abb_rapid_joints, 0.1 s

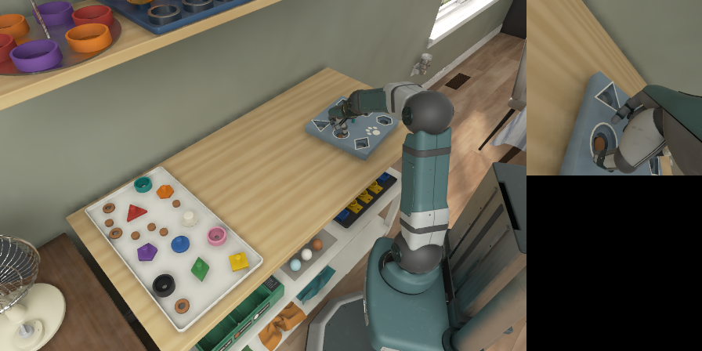R joints 67 19 107 15 -22, 284 -530 61, -18 -15 -97, 64 -77 0, 30, tips 14 16 124, 15 78 125, 6 43 71. Torso joints 492. Base. Camera 315 545 898, 17 -67 -72, -97 -22 -2
MoveAbsJ [67.2,19.2,106.5,15.1,-21.7], vmax, fine, tool0;
g_MoveTo 29.8;
Set_thumb [14.3,15.8,123.8];
Set_index [15.3,77.9,125.1];
Set_middle [6.4,43.4,70.9];
Set_torso [491.6];
Set_base [0.0,0.0,0.0];

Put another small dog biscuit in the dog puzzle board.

MoveAbsJ [62.7,16.5,108.4,16.2,-19.8], vmax, fine, tool0;
g_MoveTo 31.0;
Set_thumb [14.4,14.9,123.8];
Set_index [15.3,78.0,125.0];
Set_middle [6.4,43.3,73.1];
Set_base [0.3,0.0,0.0];
